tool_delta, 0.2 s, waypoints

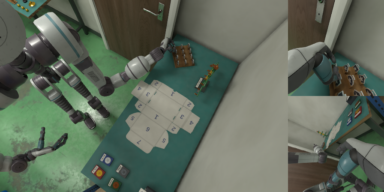R -595 1098 143, 25 3 97, 93 26 -25, 119, tips 21 -14 152, 30 130 154, 6 130 155. L 244 1136 843, 77 62 18, 21 3 -98, 6, tips 24 -39 134, 26 -77 135, 9 -54 93. Base. Camera 1183, 0 94 34, 100 0 0

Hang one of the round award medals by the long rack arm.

R500500500t500500500i500500500m500500500 L500500500500500500494t500495500i501504501m500500500 B500500500
